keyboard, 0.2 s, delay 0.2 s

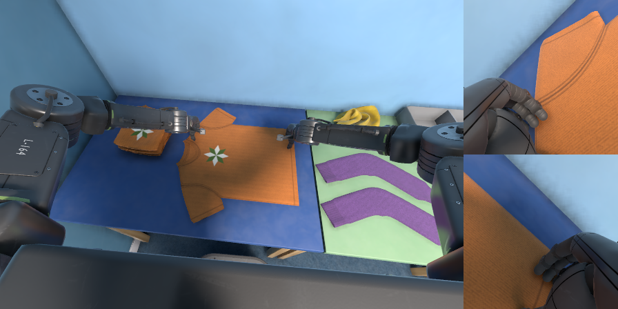R 228 618 457, 0 100 0, 11 0 99, 40, tips 13 13 105, 17 65 105, 3 66 105, -10 66 102, -23 68 92. L -150 619 497, 0 100 0, -11 0 -99, 40, tips 12 -13 104, 18 -65 105, 3 -65 105, -10 -67 102, -23 -68 92. Base. Head 4 57. Camera 1412, 0 84 54, 100 0 0

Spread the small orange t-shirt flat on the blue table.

R> x8 thumb 0 5 0 index 0 -5 0 middle 0 -5 0 ring 0 -5 0 little 0 -5 0 L> x8 thumb -1 -5 0 index 0 5 1 middle 0 3 1 ring 0 5 0 little 0 5 0
